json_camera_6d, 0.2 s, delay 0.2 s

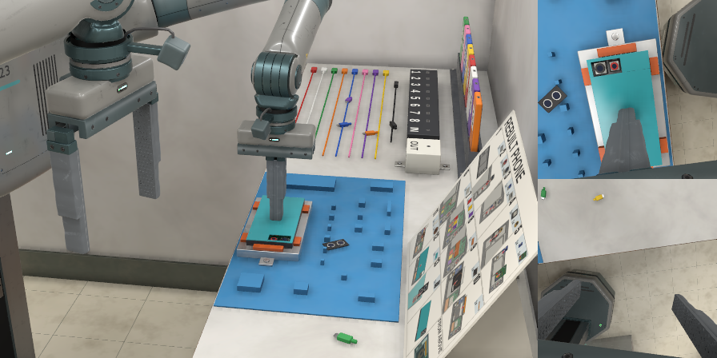R -172 37 961, 1 90 44, -43 40 -81, 128. L 14 59 1534, 0 90 44, -99 -7 15, 0. Base. Camera 768, -1 -90 -44
{"right": {"position": [-0.172, 0.037, 0.961], "rotation": [0.901, 0.186, -0.392, -0.434, 0.399, -0.808], "gripper": 0.128}, "left": {"position": [0.014, 0.059, 1.534], "rotation": [-0.170, 0.435, -0.884, -0.985, -0.072, 0.154], "gripper": 0.000}, "base": [0.000, 0.000, 0.000]}

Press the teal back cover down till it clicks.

{"right": {"position": [-0.170, 0.037, 0.961], "rotation": [0.901, 0.186, -0.391, -0.433, 0.399, -0.808], "gripper": 0.128}, "left": {"position": [0.021, 0.056, 1.529], "rotation": [-0.126, 0.435, -0.891, -0.992, -0.051, 0.115], "gripper": 0.000}, "base": [0.000, 0.000, 0.000]}
